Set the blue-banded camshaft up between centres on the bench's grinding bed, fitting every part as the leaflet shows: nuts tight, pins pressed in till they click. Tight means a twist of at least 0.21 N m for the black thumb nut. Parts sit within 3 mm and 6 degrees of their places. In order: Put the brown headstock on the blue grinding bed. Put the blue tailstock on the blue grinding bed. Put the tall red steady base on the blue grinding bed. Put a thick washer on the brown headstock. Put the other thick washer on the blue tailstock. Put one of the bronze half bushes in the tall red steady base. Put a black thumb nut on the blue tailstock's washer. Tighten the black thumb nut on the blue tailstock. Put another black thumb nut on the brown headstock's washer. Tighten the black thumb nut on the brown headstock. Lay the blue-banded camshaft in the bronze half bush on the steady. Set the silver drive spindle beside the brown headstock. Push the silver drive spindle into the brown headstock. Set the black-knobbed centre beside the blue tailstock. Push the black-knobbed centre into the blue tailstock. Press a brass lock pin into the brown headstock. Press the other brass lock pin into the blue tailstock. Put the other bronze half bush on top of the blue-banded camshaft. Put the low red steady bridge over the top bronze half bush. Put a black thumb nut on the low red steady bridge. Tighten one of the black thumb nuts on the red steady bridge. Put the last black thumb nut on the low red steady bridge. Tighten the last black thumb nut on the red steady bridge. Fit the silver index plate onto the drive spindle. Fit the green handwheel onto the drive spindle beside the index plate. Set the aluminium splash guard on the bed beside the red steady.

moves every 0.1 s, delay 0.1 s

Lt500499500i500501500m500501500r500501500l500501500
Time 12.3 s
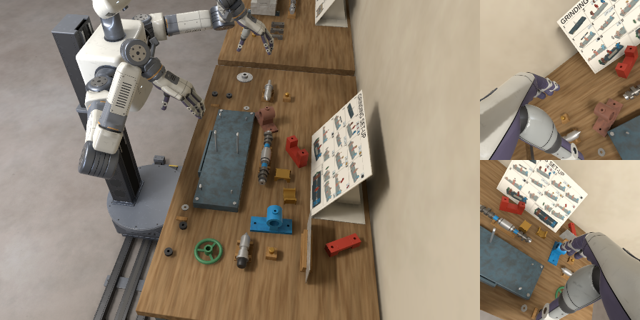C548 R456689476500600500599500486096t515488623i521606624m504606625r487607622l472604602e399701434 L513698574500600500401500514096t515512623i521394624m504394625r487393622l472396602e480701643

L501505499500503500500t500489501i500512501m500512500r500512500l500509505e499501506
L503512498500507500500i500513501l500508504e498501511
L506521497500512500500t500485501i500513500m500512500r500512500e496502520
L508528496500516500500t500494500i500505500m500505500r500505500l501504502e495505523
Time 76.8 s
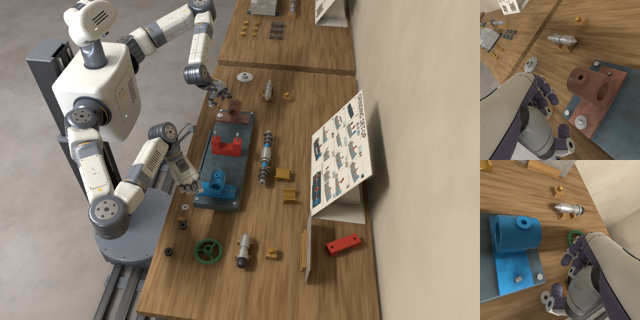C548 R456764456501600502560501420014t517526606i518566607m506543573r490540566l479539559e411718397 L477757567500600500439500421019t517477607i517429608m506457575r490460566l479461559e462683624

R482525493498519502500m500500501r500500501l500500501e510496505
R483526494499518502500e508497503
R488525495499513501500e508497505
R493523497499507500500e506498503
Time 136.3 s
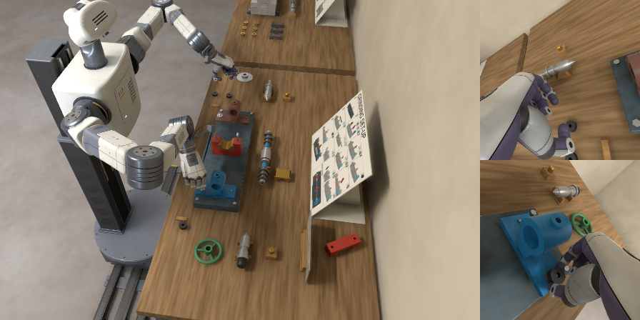C548 R463769468500600500539500408013t515528625i515568625m507545570r490542562l478541556e437690418 L483753601500600499402500479019t517477607i517429608m506457575r490460566l479461559e413703667

Rt499497499i501503499
Rt492499500i507501500
Rt486503500i513497500
Rt484507500i515493500
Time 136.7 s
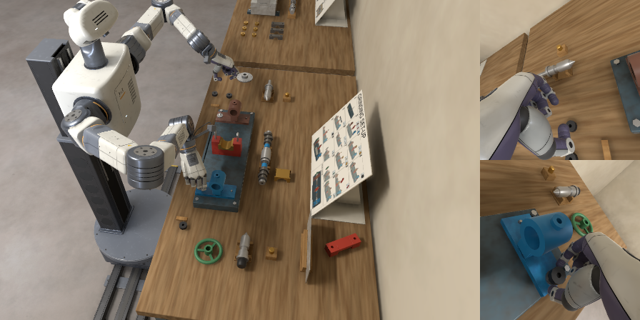C548 R463769468500600500539500408016t508526624i522570625m507545570r490542562l478541556e437690418 L484753601500600499402500479019t517477607i517429608m506457575r490460566l479461559e413703667

R500501500t490509500i510491499
Rt500511500i501490499
Rt509514499i495488497
Rt512514498i492486496
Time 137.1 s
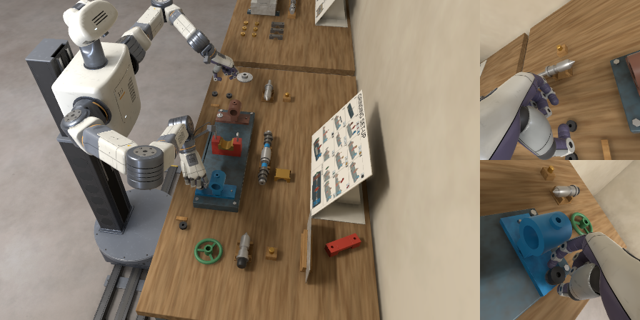C548 R463769468500600500539500408001t500536624i530560625m507545570r490542562l478541556e437690418 L483753601500600499402500479019t517477607i517429608m506457575r490460566l479461559e413703667

R500500500t513509499i494489496
Ri494490496
Rt514509498
Rt513510497i493489495
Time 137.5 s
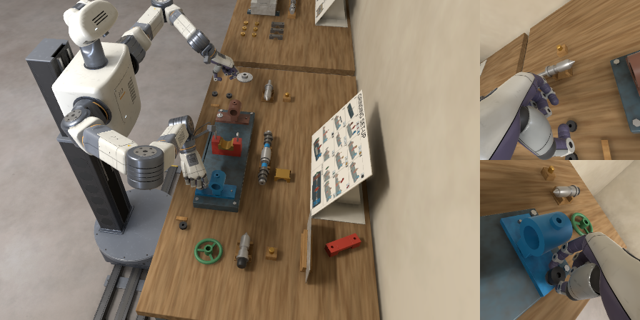C548 R463769468500600500539500408004t503534625i527561625m507545570r490542562l478541556e437690418 L483753601500600499402500479019t517477607i517429608m506457575r490460566l479461559e413703667

Rt513511496i493488495
Rt513513495i493488495
Rt512514495
Rt511516494i497486495
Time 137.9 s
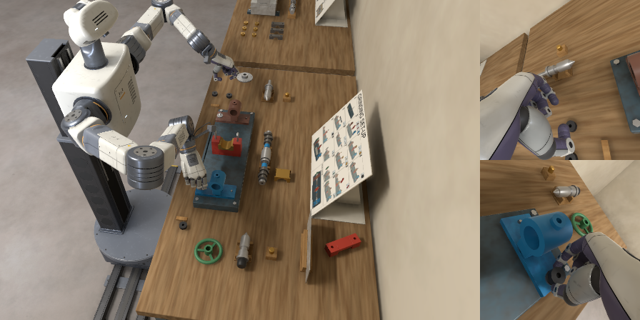C548 R463770468500600500539500408010t511530625i518565625m507545570r490542562l478541556e437690418 L484753601500600499402500479019t517477607i517429608m506457575r490460566l479461559e413703667

hold
Rt503499500i498502500
Rt502496500i499505500
Rt500495500
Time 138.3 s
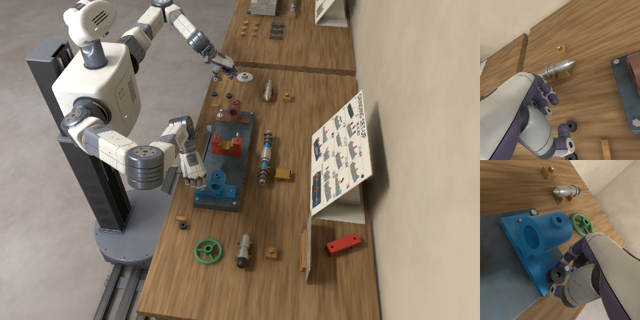C548 R463770468500600500539500408013t515528624i515568625m507545570r490542562l478541556e437690418 L484753601500600499402500479019t517477607i517429608m506457575r490460566l479461559e413703667

Rt495497500i504502500
Rt488501500i511499500
Rt484506500i515494500
Rt487508500i513493500
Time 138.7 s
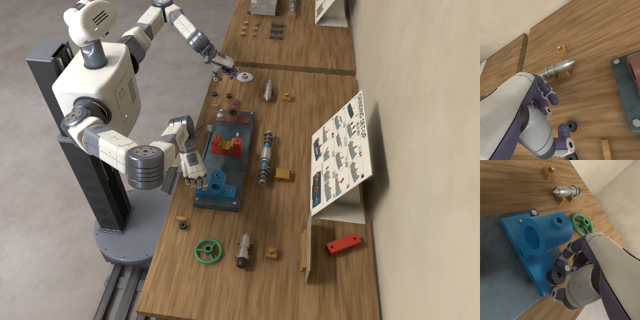C548 R463769468500600500539500408014t505527625i525568625m507545570r490542562l478541556e437690418 L484753601500600499402500479019t517477607i517429608m506457575r490460566l479461559e413703667

Rt496510499i505491499
Rt506513499i497489498
Rt511515498i492486496
Rt513509499i493489496
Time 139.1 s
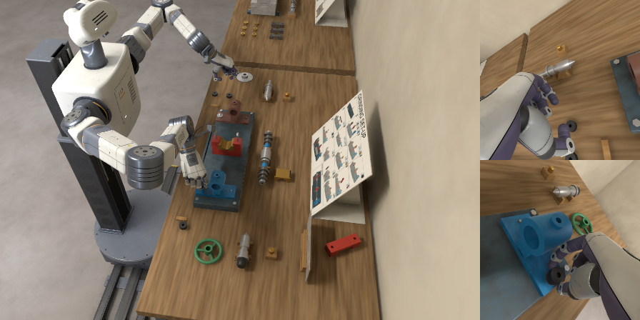C548 R463769468500600500539500408001t501536624i529560625m507545570r490542562l478541556e437690418 L484753601500600499402500479019t517477607i517429608m506457575r490460566l479461559e413703667

hold
Rt513509498i495490496
Rt513510497i494489495
Rt513511496i493489495
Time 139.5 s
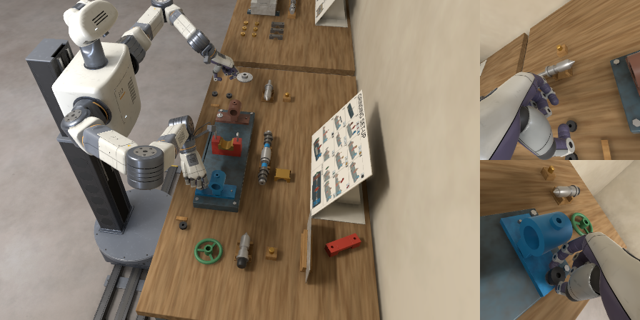C548 R463769468500600500539500408004t504534624i526562625m507545570r490542562l478541556e437690418 L483753601500600499402500479019t517477607i517429608m506457575r490460566l479461559e413703667

Rt514512496i493488495
Rt514514495i494487495
Ri496486495
Rt511516494
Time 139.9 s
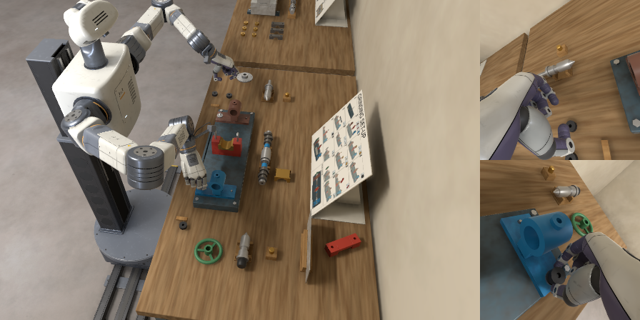C548 R463770468500600500539500408010t512530625i517565625m507545570r490542562l478541556e437690418 L484753601500600499402500479019t517477607i517429608m506457575r490460566l479461559e413703667

Rt505500499i498501500
Rt503498499i499503500
Rt502496500i499505500
Rt497497500i501503500
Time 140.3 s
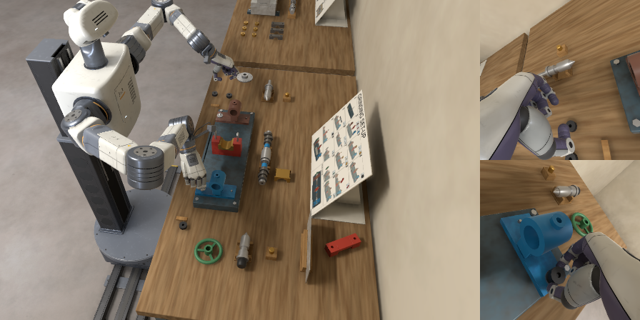C548 R463770468500600500539500408015t516527624i515569625m507545570r490542562l478541556e437690418 L484753601500600499402500479019t517477607i517429608m506457575r490460566l479461559e413703667

Rt491499500i508500500
Rt485504500i514496500
Rt484508500i514492500
Rt491509500i508492499
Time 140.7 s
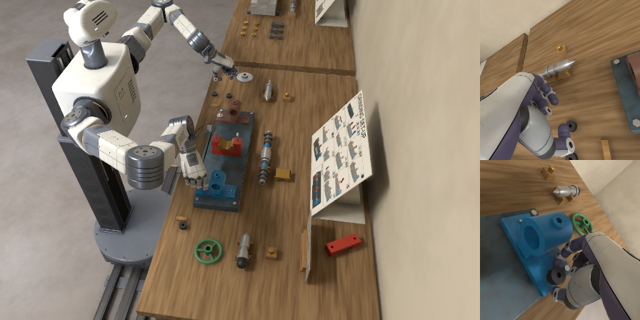C548 R463769468500600500539500408012t502529624i528566625m507545570r490542562l478541556e437690418 L484753601500600499402500479019t517477607i517429608m506457575r490460566l479461559e413703667

Rt502512499i500490498
Rt510514498i494487496
Rt512514498i492485496
Rt513509500i494489497
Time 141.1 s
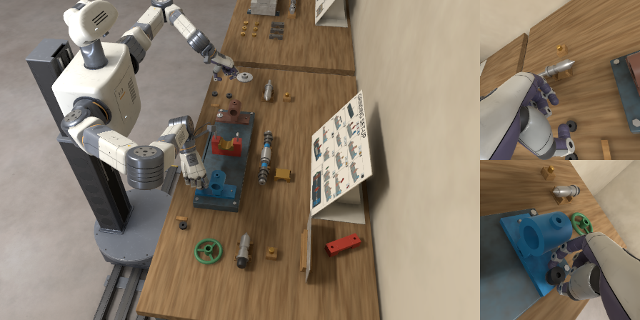C548 R463770468500600500539500408001t500536624i529560625m507545570r490542562l478541556e437690418 L484753601500600499402500479019t517477607i517429608m506457575r490460566l479461559e413703667

Rt513509499i494490496
Rt514509498i494489495
Rt514510497i493489495
Rt514511496i493488495
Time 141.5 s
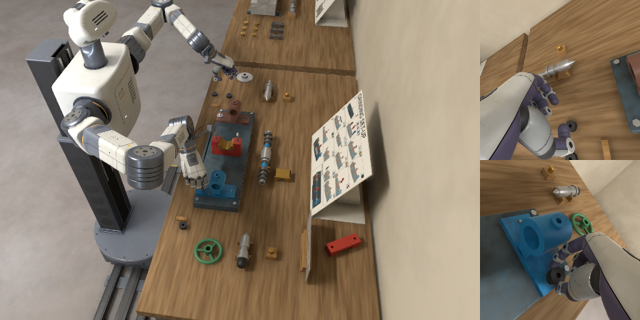C548 R463769468500600500539500408005t503533624i525562625m507545570r490542562l478541556e437690418 L484753601500600499402500479019t517477607i517429608m506457575r490460566l479461559e413703667

Rt515513495i494487495
Rt514515495i495486495
Rt513516495
hold
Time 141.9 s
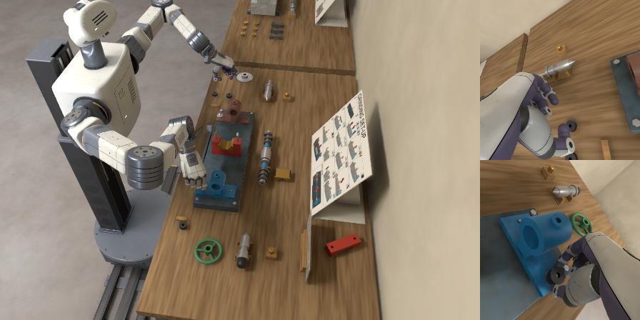C548 R463770468500600500539500408011t512530625i516566625m507545570r490542562l478541556e437690418 L483753601500600499402500479019t517477607i517429608m506457575r490460566l479461559e413703667

Rt504499500i499502500
Rt502496500i499505500
Rt501496500
Rt495498499i505501499
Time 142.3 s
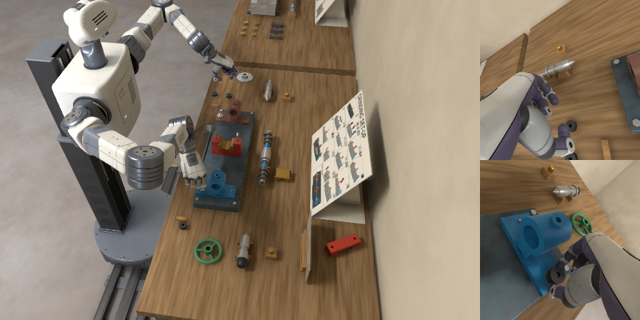C548 R463769468500600500539500408016t515526625i515570625m507545570r490542562l478541556e437690418 L484753601500600499402500479019t517477607i517429608m506457575r490460566l479461559e413703667

Rt487502500i512497500
Rt483507500i515493500
Rt488509500i511492500
Rt498510499i503491499
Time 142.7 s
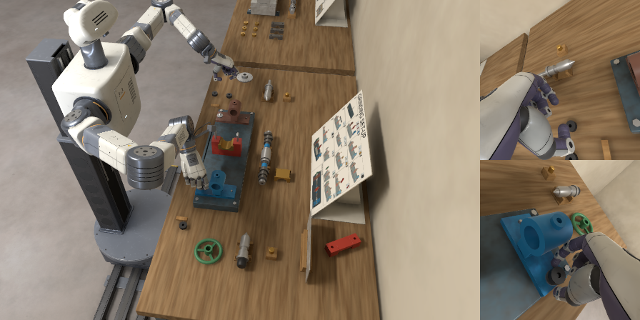C548 R463769468500600500539500408009t499531625i530564625m507545570r490542562l478541556e437690418 L483753601500600499402500479019t517477607i517429608m506457575r490460566l479461559e413703667

Rt508513498i496488497
Rt512514498i492485496
Rt513509499i493488496
Ri494489496
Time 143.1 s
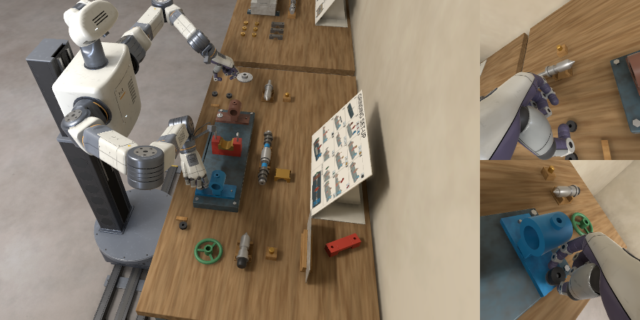C548 R463769468500600500539500408002t501536624i528561625m507545570r490542562l478541556e437690418 L484753601500600499402500479019t517477607i517429608m506457575r490460566l479461559e413703667

Rt513509498i494489495
Rt513510497i494488495
Rt513512496i493488495
Rt513513496i494487495
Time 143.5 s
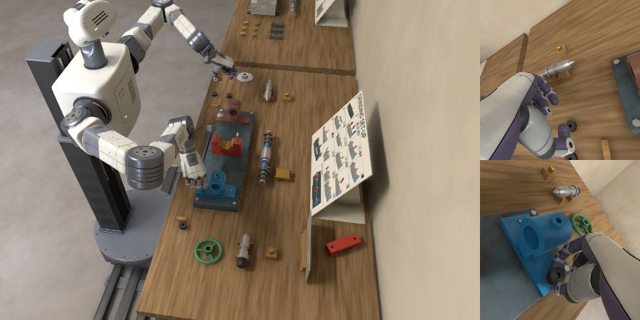C548 R463769468500600500539500408007t506532624i524563625m507545570r490542562l478541556e437690418 L484753601500600499402500479019t517477607i517429608m506457575r490460566l479461559e413703667

Rt512514495i494486495
Rt511515495
Rt510516494i498485495
Rt503499500i498501500
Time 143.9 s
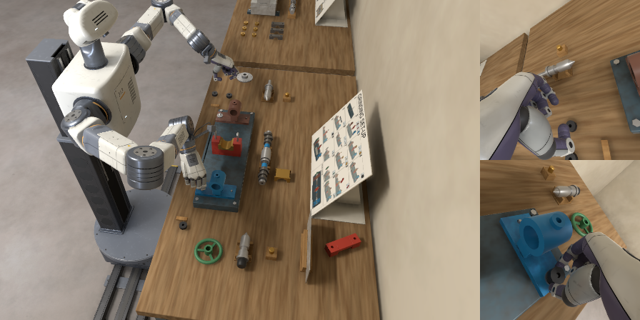C548 R463770468500600500539500408010t514530625i516565625m507545570r490542562l478541556e437690418 L483753601500600499402500479019t517477607i517429608m506457575r490460566l479461559e413703667

Rt502496500i499504500
R501500501t501496500i500505500
Rt497497499i503503499
Rt489500499i509500499
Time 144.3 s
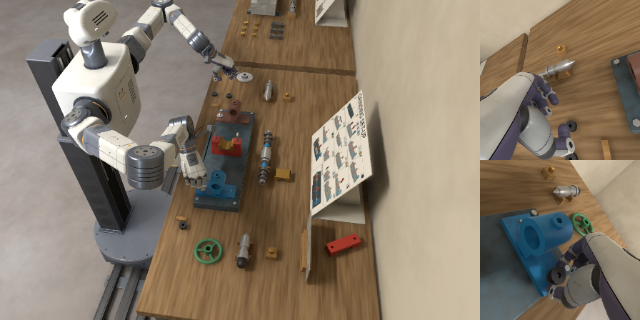C548 R463770468500600500539500408016t515526624i516570625m507545570r490542562l478541556e437690418 L484753601500600499402500479019t517477607i517429608m506457575r490460566l479461559e413703667

Rt484505500i514495500
Rt485508500i514492500
Rt494509500i507491500
Rt504512499i499489498
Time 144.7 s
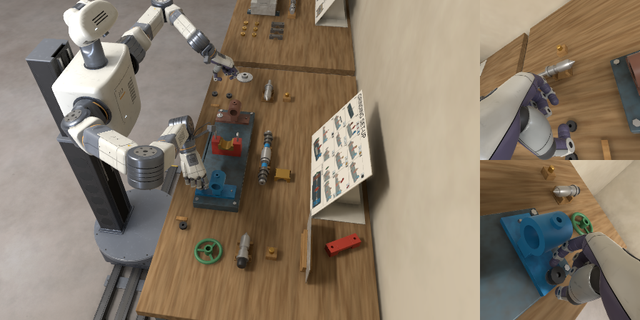C548 R463770468500600500539500408006t498532624i531562625m507545570r490542562l478541556e437690418 L483753601500600499402500479019t517477607i517429608m506457575r490460566l479461559e413703667

Rt511515498i493487496
Rt513509499
Ri494490496
Rt513508498i494490496
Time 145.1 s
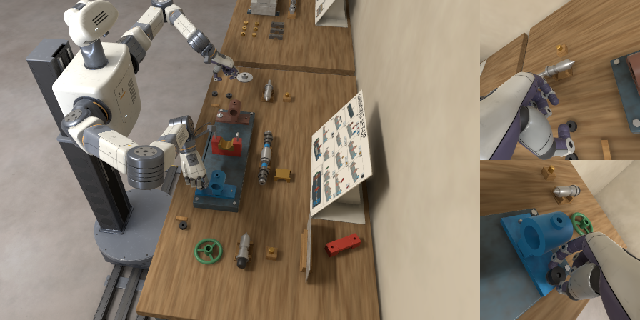C548 R463770468500600500539500408002t502536624i528560625m507545570r490542562l478541556e437690418 L483753601500600499402500479019t517477607i517429608m506457575r490460566l479461559e413703667

Rt513509498i494490496
Rt513511497i493489496
Rt513512496i493488495
Rt513513495i493488495
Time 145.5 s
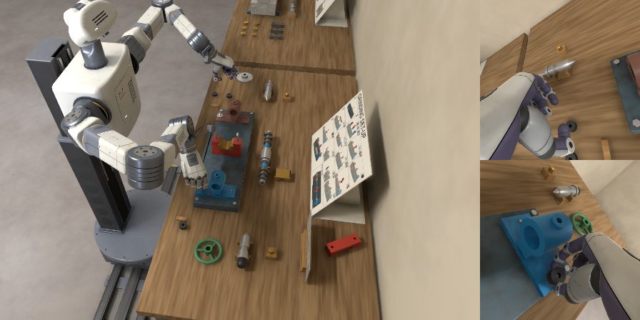C548 R463770468500600500539500408007t507532625i522564625m507545570r490542562l478541556e437690418 L484753601500600499402500479019t517477607i517429608m506457575r490460566l479461559e413703667

Rt513515495i495486495
hold
Rt504500500i498500500
Rt502498499i499503500
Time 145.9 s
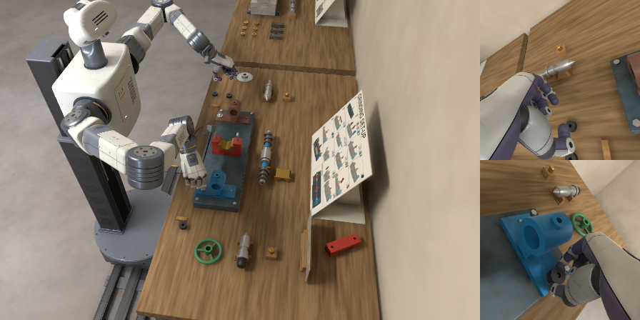C548 R463770468500600500539500408011t515529625i515566625m507545570r490542562l478541556e437690418 L483753601500600499402500479019t517477607i517429608m506457575r490460566l479461559e413703667

Rt501496499i499505499
Rt499497499i501503499
Rt493498500i507501500
Rt486503500i513496500
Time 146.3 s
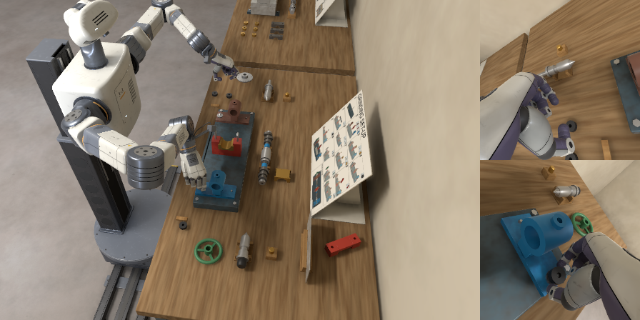C548 R463770468500600500539500408017t513526624i517570625m507545570r490542562l478541556e437690418 L484753601500600499402500479019t517477607i517429608m506457575r490460566l479461559e413703667

Rt484507500i515493500
Rt489509500i509492500
Rt499511500i501491499
Rt509514499i495487497
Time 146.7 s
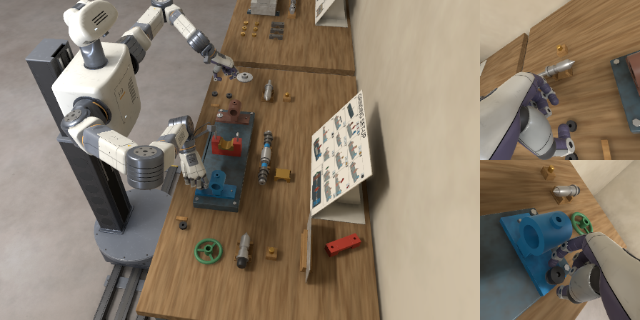C548 R463770468500600500539500408004t498534624i530562625m507545570r490542562l478541556e437690418 L483753601500600499402500479019t517477607i517429608m506457575r490460566l479461559e413703667

Rt512515498i492485496
Rt514509499i494489496
Ri494490496
Rt514509498i494489495
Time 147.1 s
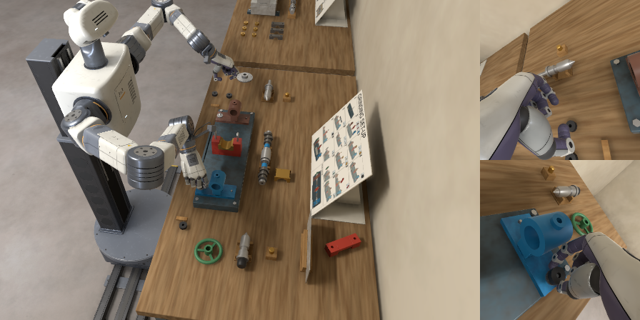C548 R463770468500600500539500408002t502536624i528561625m507545570r490542562l478541556e437690418 L483753601500600499402500479019t517477607i517429608m506457575r490460566l479461559e413703667

Rt514510497i494489495
Rt514511496i493488495
Rt514513495
Rt514514495i494486495
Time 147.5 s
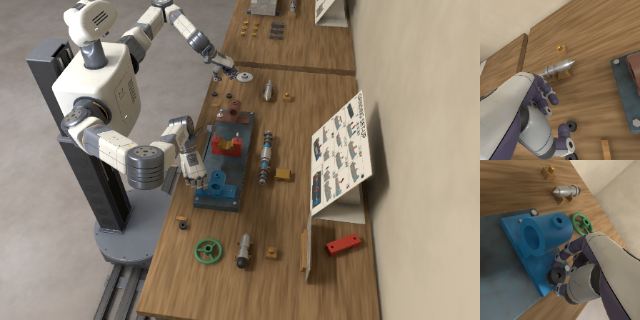C548 R463770468500600500539500408009t507531624i521564625m507545570r490542562l478541556e437690418 L484753601500600499402500479019t517477607i517429608m506457575r490460566l479461559e413703667

hold
Rt511517494i498485495
Rt505500500i499501500
R501500501t503496500i499504500
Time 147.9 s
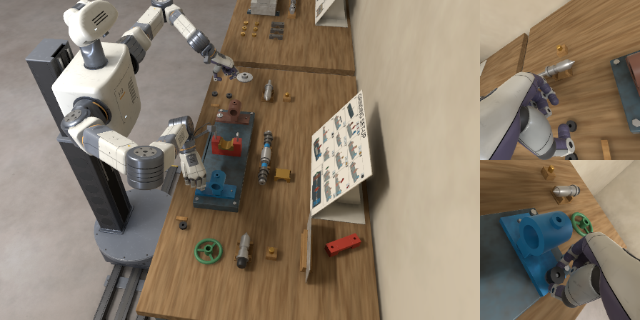C548 R463770468500600500539500408012t514529624i515566625m507545570r490542562l478541556e437690418 L483753601500600499402500479019t517477607i517429608m506457575r490460566l479461559e413703667

Rt501496500i499504500
Rt496498499i504502499
Rt488502500i511498500
Rt484506500i515494500
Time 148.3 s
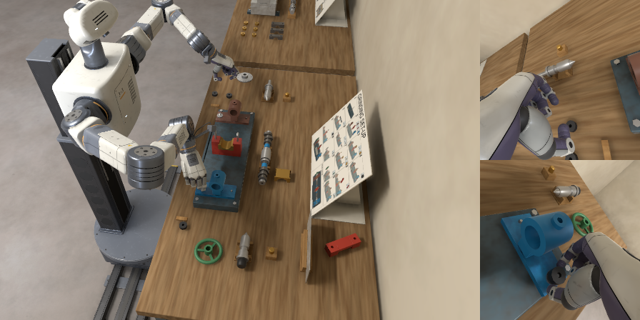C548 R463770468500600500539500408016t511526624i519570625m507545570r490542562l478541556e437690418 L484753601500600499402500479019t517477607i517429608m506457575r490460566l479461559e413703667

Rt486508500i513493500
Rt496510499i505491499
Rt506513499i497489498
Rt512515498i493485496
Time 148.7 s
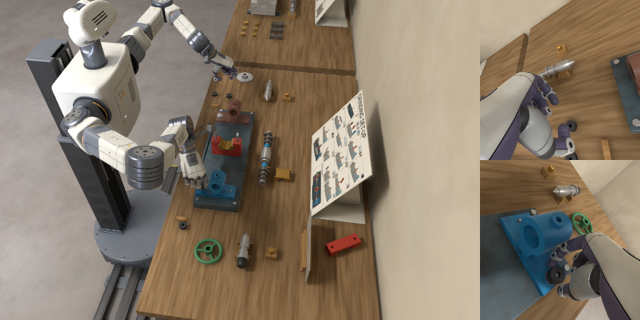C548 R463770468500600500539500408002t500536624i530561625m507545570r490542562l478541556e437690418 L483753601500600499402500479019t517477607i517429608m506457575r490460566l479461559e413703667

Rt513509499i493488496
hold
Rt514509499i493489496
Rt513510497i493488495
